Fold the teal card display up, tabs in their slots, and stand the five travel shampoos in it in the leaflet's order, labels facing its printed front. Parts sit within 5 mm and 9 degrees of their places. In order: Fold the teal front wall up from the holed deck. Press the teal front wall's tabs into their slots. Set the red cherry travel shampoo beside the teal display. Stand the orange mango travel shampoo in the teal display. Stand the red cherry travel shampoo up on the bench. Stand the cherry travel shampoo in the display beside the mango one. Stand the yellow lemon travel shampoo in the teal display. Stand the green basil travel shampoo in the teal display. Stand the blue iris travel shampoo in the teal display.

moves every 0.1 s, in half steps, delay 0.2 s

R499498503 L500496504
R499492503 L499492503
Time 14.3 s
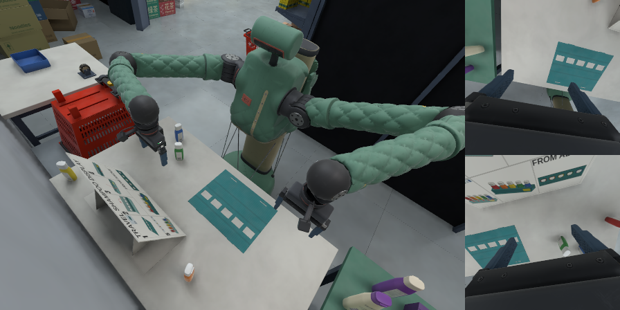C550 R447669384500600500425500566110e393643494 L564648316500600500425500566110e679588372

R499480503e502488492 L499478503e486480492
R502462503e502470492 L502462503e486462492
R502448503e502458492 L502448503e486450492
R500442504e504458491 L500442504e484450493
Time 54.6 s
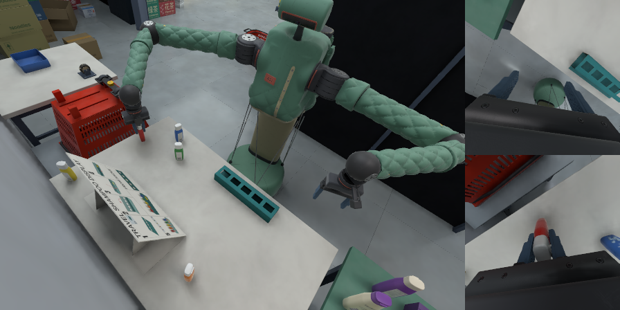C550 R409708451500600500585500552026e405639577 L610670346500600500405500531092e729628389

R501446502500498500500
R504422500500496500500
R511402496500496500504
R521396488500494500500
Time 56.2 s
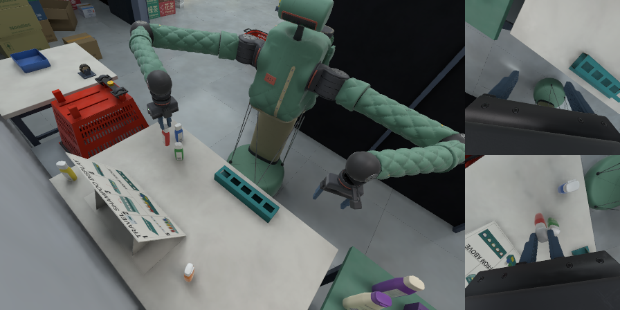C550 R451673425499600500578500562022e404627542 L610670346500600500405500531092e729627389

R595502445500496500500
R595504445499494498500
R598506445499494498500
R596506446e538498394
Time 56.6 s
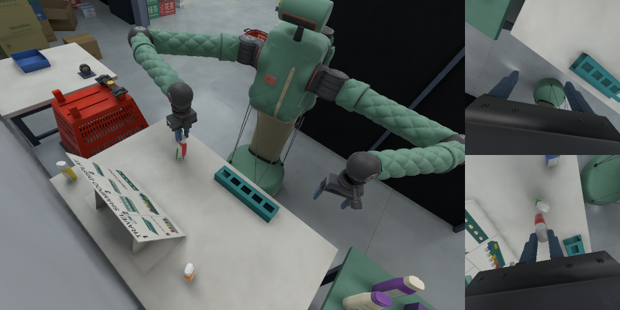C550 R472675413500600500577500564022e408626522 L610670346500600500405500531092e729628389

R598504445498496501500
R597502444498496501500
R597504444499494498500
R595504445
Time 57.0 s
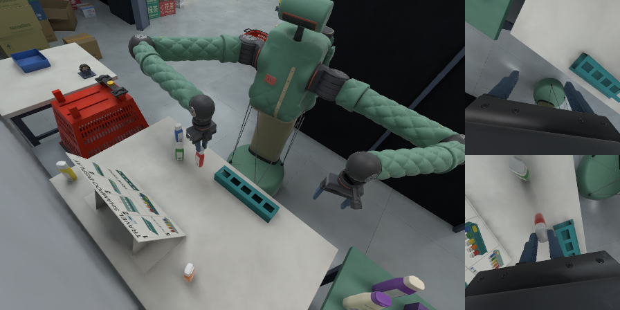C550 R492677401500600500574500567022e416625501 L610670346500600500405500531092e729628389

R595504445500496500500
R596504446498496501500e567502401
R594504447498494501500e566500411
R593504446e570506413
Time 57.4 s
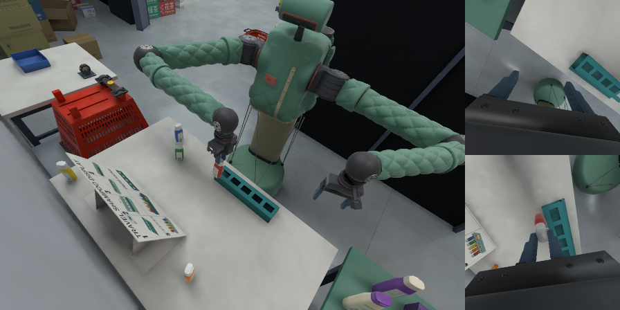C550 R513678389500600501572499569022e427626481 L610670346500600500405500531092e729628389

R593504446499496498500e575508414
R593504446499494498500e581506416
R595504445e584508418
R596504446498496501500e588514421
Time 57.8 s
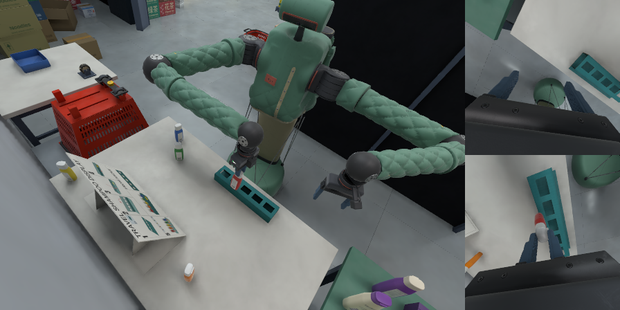C550 R533680377500600501570500572022e441626463 L610670346500600500405500531092e729628389

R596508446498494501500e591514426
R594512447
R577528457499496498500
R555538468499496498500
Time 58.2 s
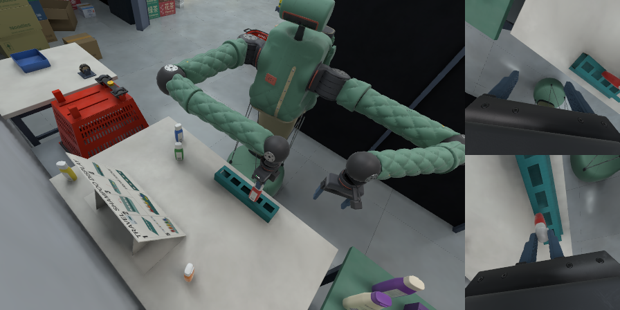C550 R553682365499600501567500574022e458626448 L610670346500600500405500531092e729627389

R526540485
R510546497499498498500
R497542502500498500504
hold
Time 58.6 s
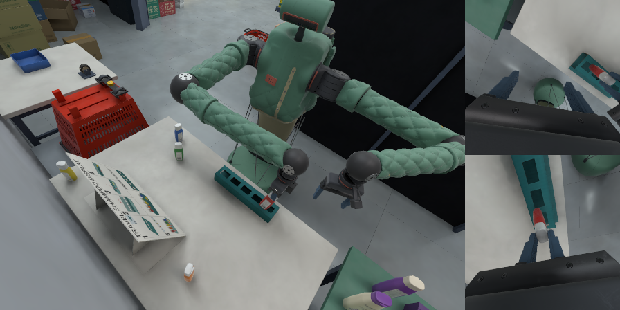C550 R566686357499600500565501576023e470628440 L610670346500600500405500531092e728627389

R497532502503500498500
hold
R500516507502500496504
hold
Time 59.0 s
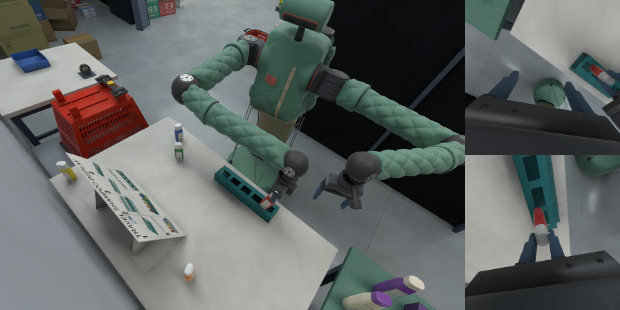C550 R566689357498600499564502577022e471630440 L610671346500600500405500531092e728628388

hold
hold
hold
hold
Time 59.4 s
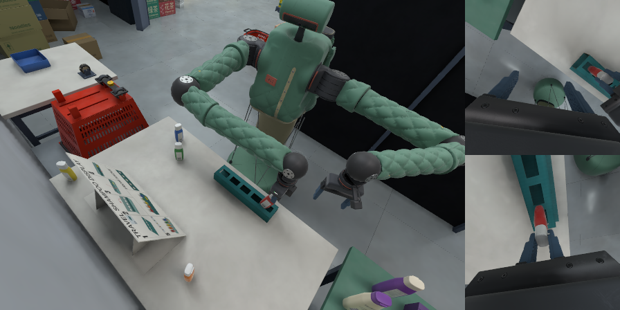C550 R567689356499600499564501577021e471630440 L610670346500600500405500531092e728628389

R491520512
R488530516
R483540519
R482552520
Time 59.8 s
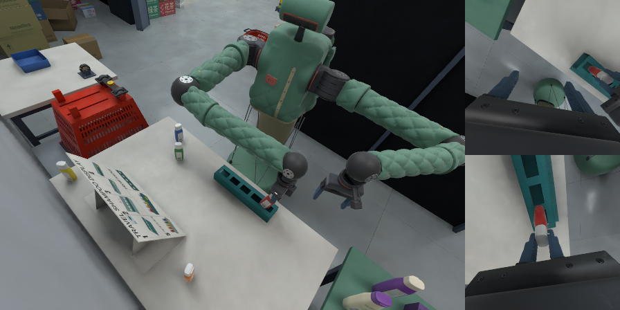C550 R567689356500600499564501577021e470630440 L610670346500600500405500531092e728628389

R485558514
R487562510
R494544506
R499536505
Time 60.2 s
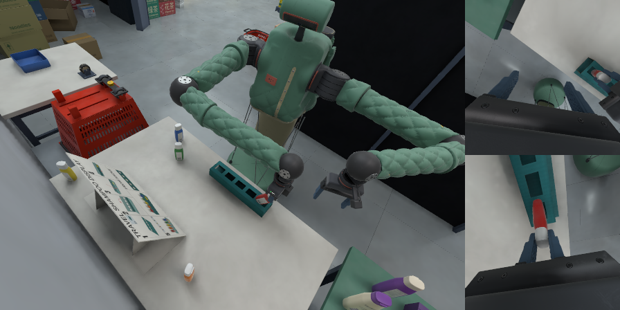C550 R565695359499600500564500577022e469634441 L610670346500600500405500531092e728628389

R498548508
R497548506
R496536505
R495524503
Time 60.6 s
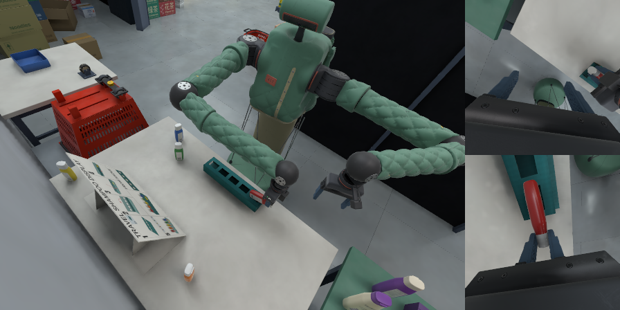C550 R565704359499600500564500577022e469638441 L611670346500600500405500531092e728628389

R496514505
hold
hold
R499496503500500500500
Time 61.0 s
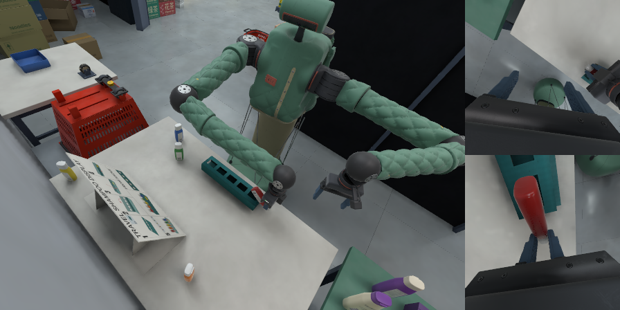C550 R564709359499600500564500577022e469641441 L610670346500600500405500531092e728628389

hold
hold
hold
hold
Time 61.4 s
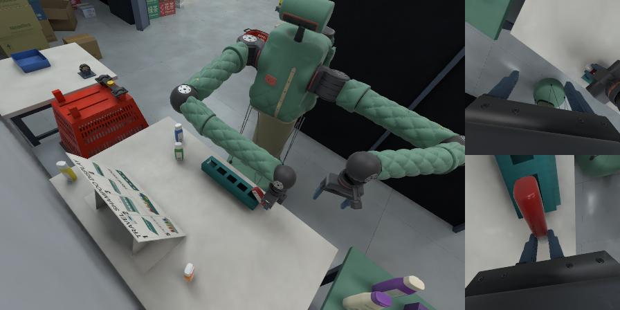C550 R565709359499600500564500577022e469641441 L610670346500600500405500531092e728628389

R499496503500500500536 L500496504500500500466
hold
hold
hold
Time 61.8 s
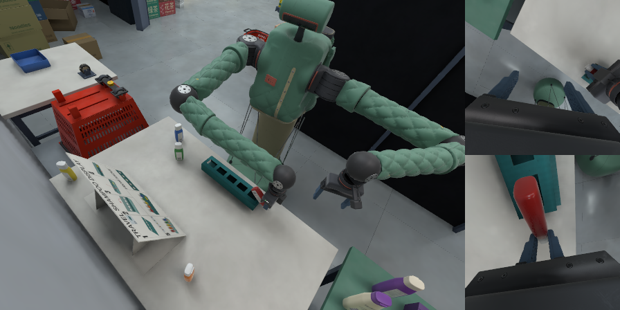C550 R564709359499600500564500577023e469641441 L610670346500600500405500531092e728628389

hold
hold
hold
R498498504
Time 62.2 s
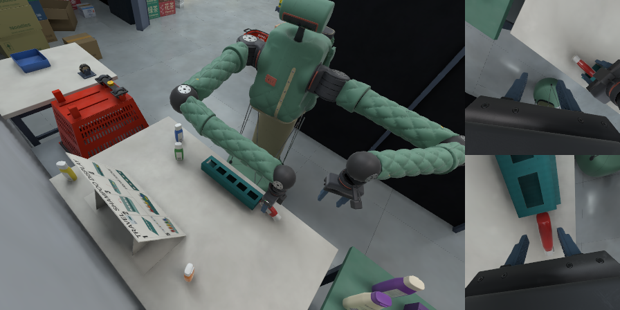C550 R564709359499600500564500577058e469641441 L610670346500600500405500531058e728628389

hold
R498492504499500498500
R500482504
R499460503
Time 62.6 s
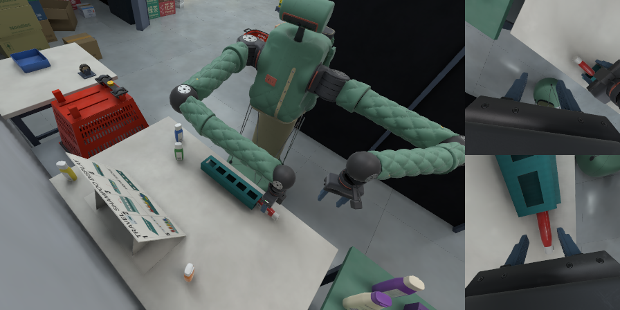C550 R564709359499600500564500577058e469641441 L610670346500600500405500531058e728628389

R499438503
R500416504
R500402507
R493402523500494500500 L493498500
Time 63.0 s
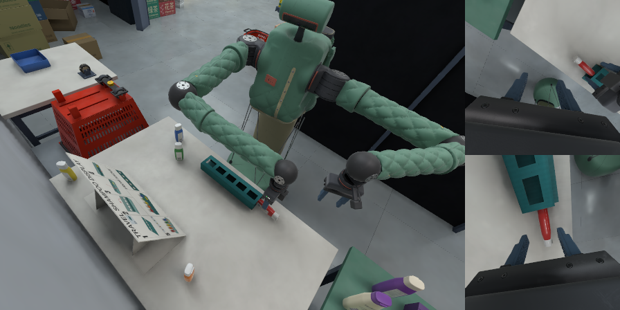C550 R564700359500600500564500577058e468637441 L610670346500600500405500531058e729628389

R482416548500486500500 L484500496
R471446573500480500500 L465502488
R463476591500474500500 L445504481
R461496599502472499500 L426508472
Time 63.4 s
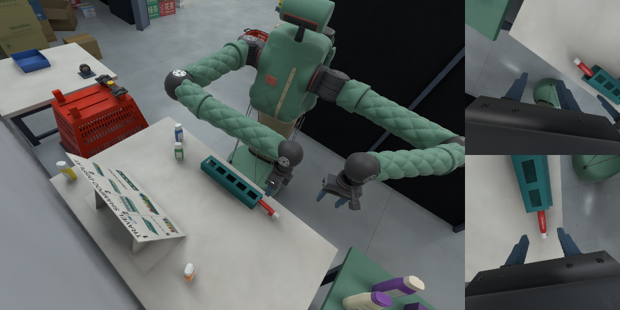C550 R562682366500600499559501581058e464628444 L608671345500600500405500531058e727628388

R462502601502472499500 L413510465
R463504603501470502500 L406512462e404490443
R462504606501470502500 L402512460e398492444
R463502603502470499500 L404510463e399496450
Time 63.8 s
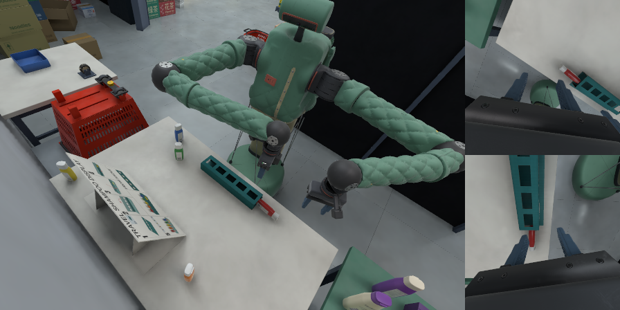C550 R554681386500600499541501591058e450627455 L592673338500600500405500531058e714626379

R462502606502470499500 L402512462e397498454
R464502597503472501500 L402510460
R469502583503476501500 L405508460
R480502560502482499500 L405510460
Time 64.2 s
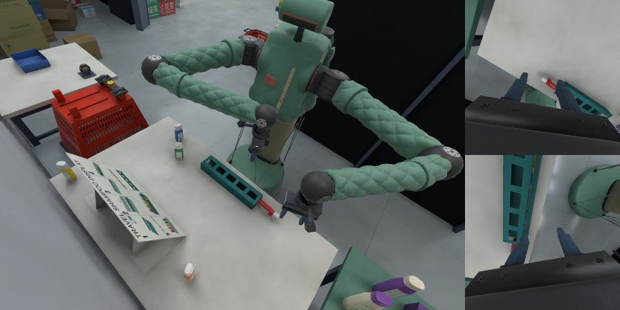C550 R545682407500600499521501598058e437628468 L572677329500600501405500531058e695624368

R487500542500488500500 L403514461
R493500523 L403512461e387506473
L403510461e383504478
L403510461e382506483
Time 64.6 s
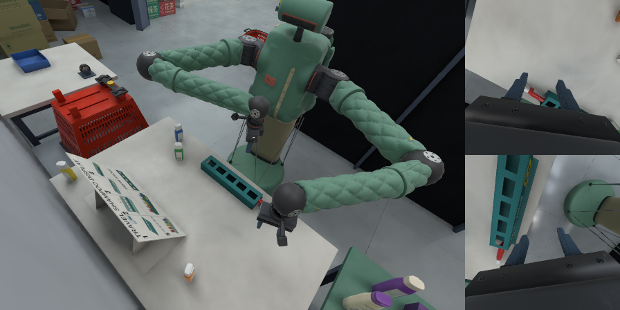C550 R541682418500600499509501600058e430629476 L551680320500600501405500531058e674625361

L402514460e376516486
L403510461e378512493
L406510462
R500498504 L406510462
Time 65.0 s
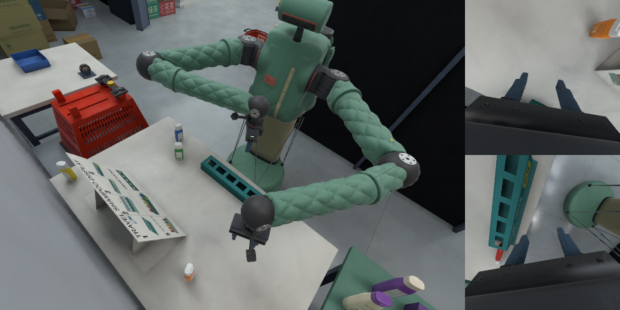C550 R541682418500600500509500600058e430629477 L531683311500600501405500531058e651625358

L402510460
L403512461
L402512462e346520525
L412508464
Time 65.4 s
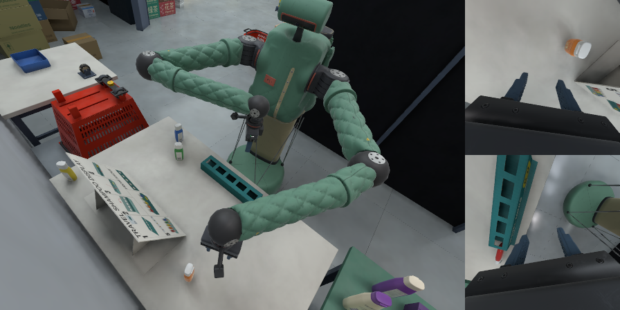C550 R541683418500600500509500600058e430628477 L510686302500600501405500531058e628627358

L424508468
L448512479
L472512491
L493506495
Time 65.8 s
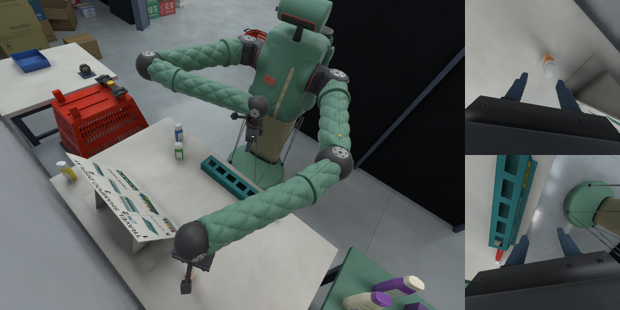C550 R541683419500600500509500600058e430628476 L492689294500600501405500531058e602630363

L500502500
L501500502
hold
hold
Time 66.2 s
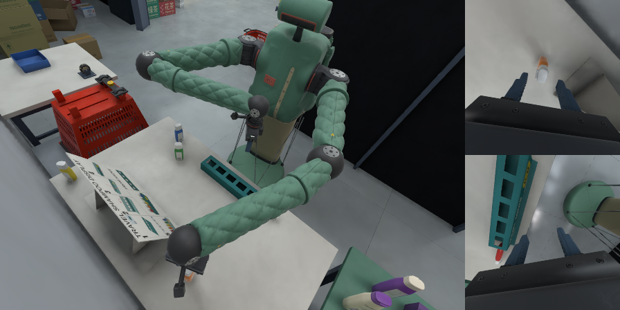C550 R541682419500600500509500600058e430628476 L490691293500600500405500531058e596631365

hold
L502498503500500500489
L501504502
L500514500500502500500
L500534500
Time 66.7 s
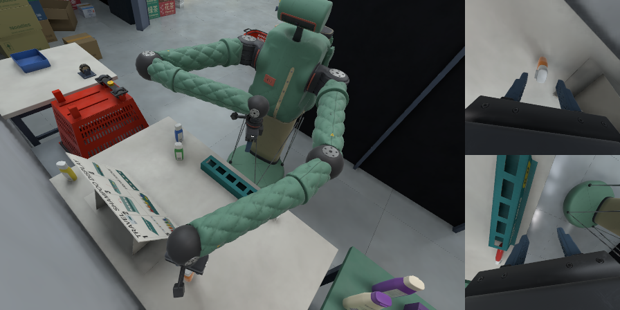C550 R541683419500600500509500600058e430628476 L490692293500600500405500531058e596632365

L502548499500502500500
L503556501e460542514
Re500506500 L502554503e462536515
L502540503
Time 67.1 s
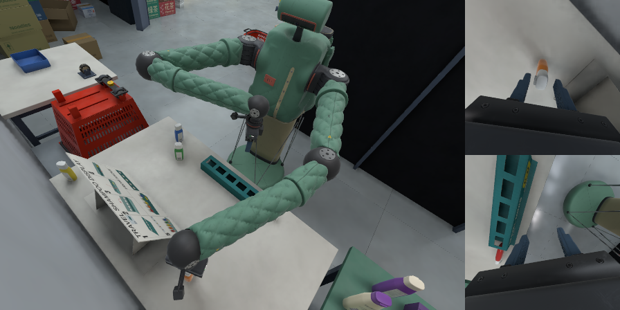C550 R541683419500600500509500600058e430628476 L490699292500600500405500532047e594636365

L502520503
L502510503
hold
hold
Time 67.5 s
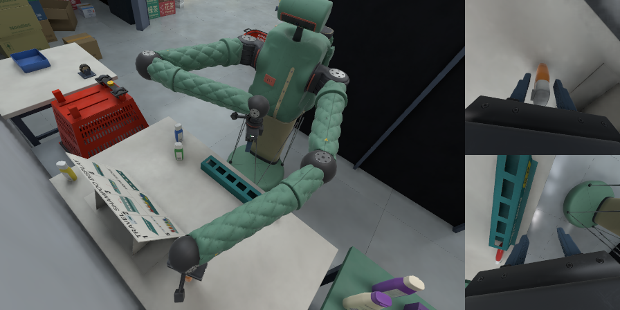C550 R541683419500600500509500600058e430628476 L490708292500600500405500533047e594640366

hold
L502496503500500500494
hold
L502496503500500500494
hold
